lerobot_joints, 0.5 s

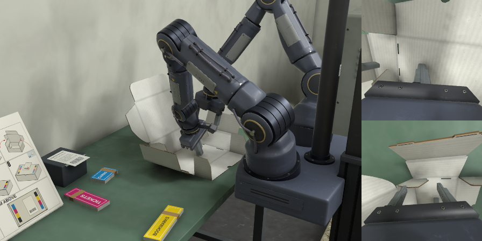R joints -16 39 -9 113 -39 26 -47, 458 -145 866, 19 0 -98, -98 1 -19, 79. L joints -11 60 8 104 2 14 12, 421 -50 795, 0 -46 -89, 0 89 -46, 0. Torso joints 524. Base. Camera -388 1267 1483, 53 -78 -34, -82 -57 1
{"right_j1.pos": -15.9, "right_j2.pos": 39.1, "right_j3.pos": -8.6, "right_j4.pos": 112.6, "right_j5.pos": -38.6, "right_j6.pos": 26.0, "right_j7.pos": -47.3, "right_grip.pos": 72, "left_j1.pos": -10.6, "left_j2.pos": 59.8, "left_j3.pos": 8.0, "left_j4.pos": 104.4, "left_j5.pos": 2.0, "left_j6.pos": 14.2, "left_j7.pos": 12.4, "left_grip.pos": 0, "t1.pos": 523.7, "forward.pos": 0.0, "left.pos": 0.0, "turn_left.pos": 0.0}

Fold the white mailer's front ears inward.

{"right_j1.pos": -19.4, "right_j2.pos": 31.7, "right_j3.pos": -9.0, "right_j4.pos": 122.1, "right_j5.pos": -38.7, "right_j6.pos": 27.2, "right_j7.pos": -44.4, "right_grip.pos": 71, "left_j1.pos": -10.9, "left_j2.pos": 61.7, "left_j3.pos": 7.2, "left_j4.pos": 103.7, "left_j5.pos": 1.7, "left_j6.pos": 13.2, "left_j7.pos": 12.5, "left_grip.pos": 0, "t1.pos": 522.2, "forward.pos": -0.1, "left.pos": -0.1, "turn_left.pos": 0.0}
